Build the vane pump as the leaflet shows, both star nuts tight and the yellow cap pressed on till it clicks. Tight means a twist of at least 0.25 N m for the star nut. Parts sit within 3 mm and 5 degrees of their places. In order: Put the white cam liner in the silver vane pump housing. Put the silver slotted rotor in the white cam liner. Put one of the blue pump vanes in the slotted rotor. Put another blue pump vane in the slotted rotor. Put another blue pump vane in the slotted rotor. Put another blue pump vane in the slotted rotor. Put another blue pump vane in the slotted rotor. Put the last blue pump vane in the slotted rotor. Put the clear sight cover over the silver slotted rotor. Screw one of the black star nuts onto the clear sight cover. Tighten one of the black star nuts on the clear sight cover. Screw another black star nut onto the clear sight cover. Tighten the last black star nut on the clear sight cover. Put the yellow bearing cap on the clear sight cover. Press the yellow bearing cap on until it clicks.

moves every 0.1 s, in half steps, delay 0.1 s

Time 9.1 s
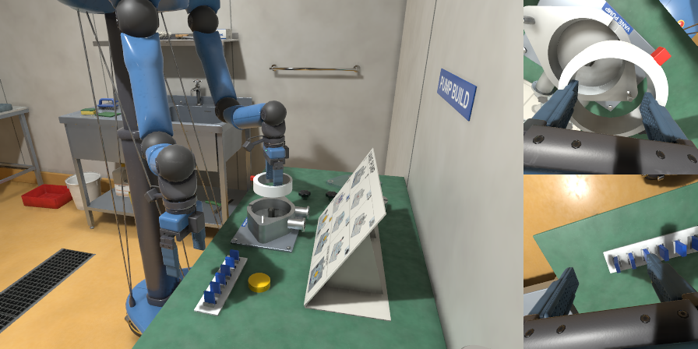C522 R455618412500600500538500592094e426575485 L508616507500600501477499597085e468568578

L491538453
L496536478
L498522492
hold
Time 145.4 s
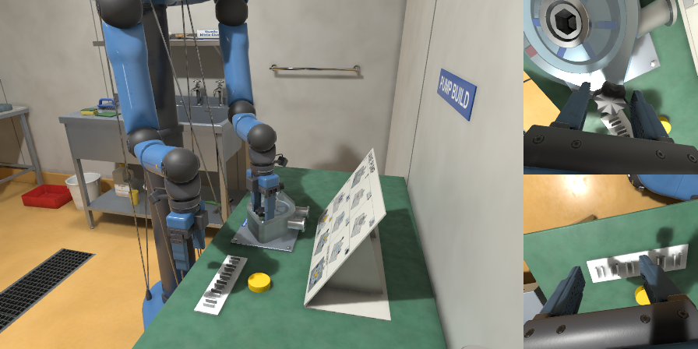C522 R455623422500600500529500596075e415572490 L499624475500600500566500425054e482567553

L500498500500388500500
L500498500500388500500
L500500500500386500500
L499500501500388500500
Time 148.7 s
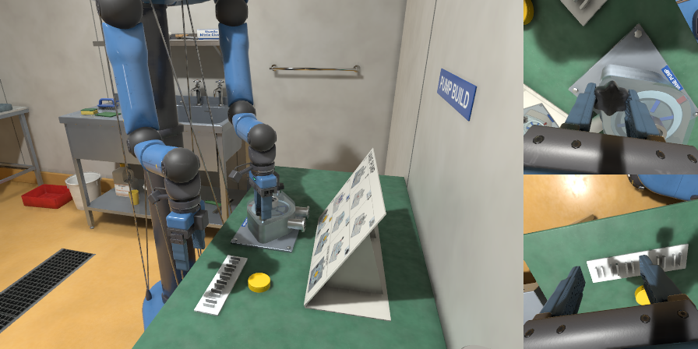C522 R455623422500600500529500596075e415572490 L499624475500600500474500597041e482567553

L500500500500612500500
L500500500500614500500
L500500500500612500500
L500500500500612500500
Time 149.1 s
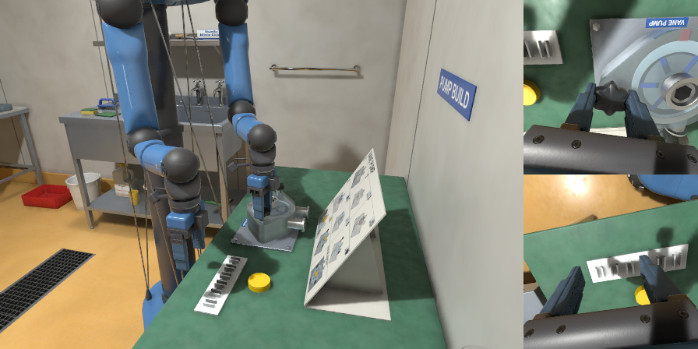C522 R455623422500600500529500596075e415572490 L499624475500600500557500582041e482567553

L500500500500612500500
L500500500500614500500
L500500500500614500500
L500500500500612500500
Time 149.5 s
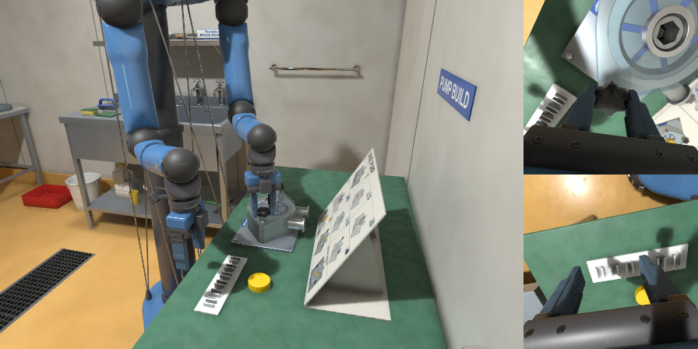C522 R455623422500600500529500596075e415572490 L499624475500600500600500510041e482567553

L500500500500612500500
L500500500500612500500
L500500500500612500500
L500500500500612500500
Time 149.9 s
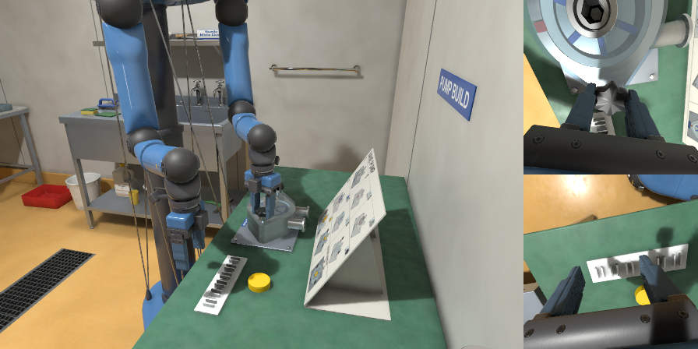C522 R455623422500600500529500596075e415572490 L499624475500600500572500431041e482567553

L500500500500612500500
L500500500500612500500
L500500500500614500500
L500500500500614500500
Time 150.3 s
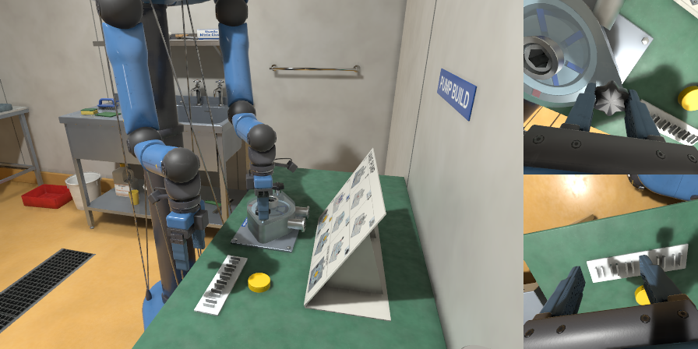C522 R455623422500600500528500596075e415572490 L499624475500600500484500401041e482567553

L500500500500612500500
L500500500500612500500
L500500500500606500513
L500500500500570500500
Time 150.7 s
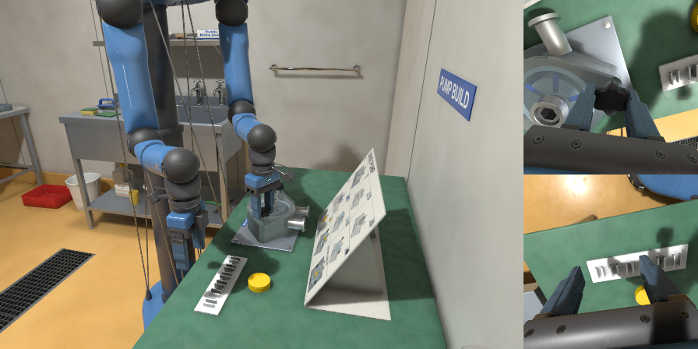C522 R455623422500600500528500596075e415572490 L499624475500600500421500439041e482567553

L500500500500532500500
hold
L500500500500502500500
hold
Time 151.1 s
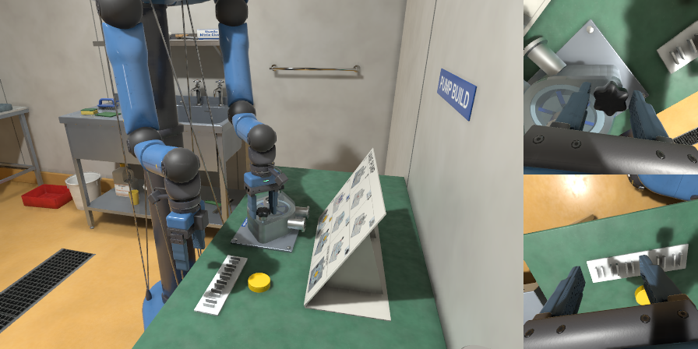C522 R455623422500600500529500596075e415572490 L499624475500600500409500459054e482567553

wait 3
L500500500500454500500
L500500500500408500500
L500500500500392500500
L500498500500390500500
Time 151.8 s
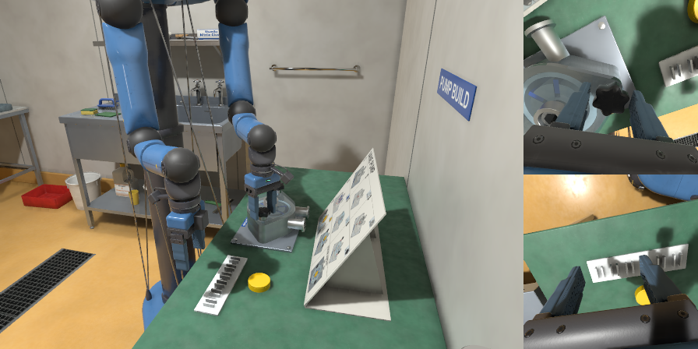C522 R455623422500600500529500596075e415572490 L499624475500600500428500431054e482567553

L500498500500390500500
L500500500500392500500
L500500500500392500500
L499500501500392500500
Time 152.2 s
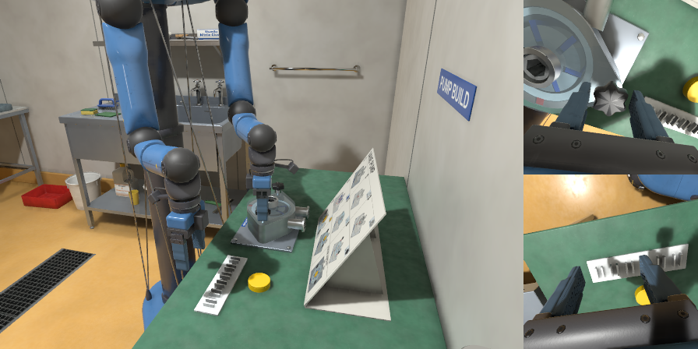C522 R455623422500600500529500596075e415572490 L499624475500600500514500401054e482567553

L499500501500392500500
L500500500500390500500
L500498500500390500500
L500498500500392500500
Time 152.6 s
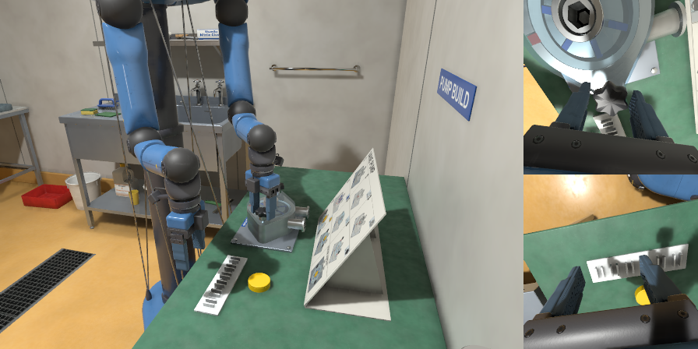C522 R455623422500600500529500596075e415572490 L499624475500600500577500436054e482567553

L500500500500392500500
L500500500500392500500
L500500500500390500500
L500500500500390500500
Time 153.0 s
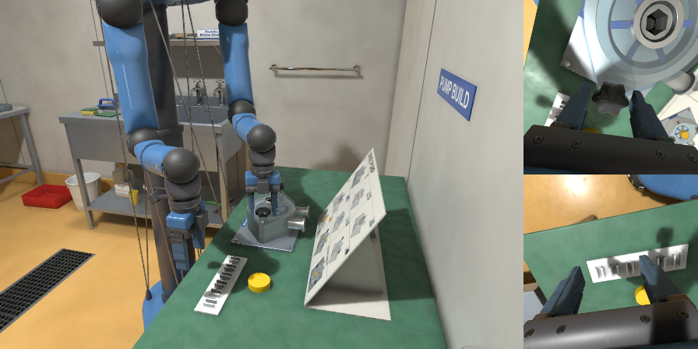C522 R455623422500600500529500596075e415572490 L499624475500600500599500514054e482567553

L500500500500392500500
L500498500499392501500
L499498501499392501500
L500500503500398500460
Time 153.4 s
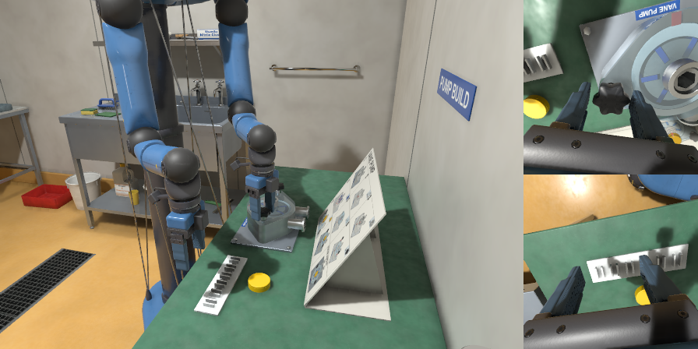C522 R455623422500600500529500596075e415572490 L499624475500600500556500583054e482567553

L500500500500438500460
L500500500500480500460
hold
L500500500500500500460
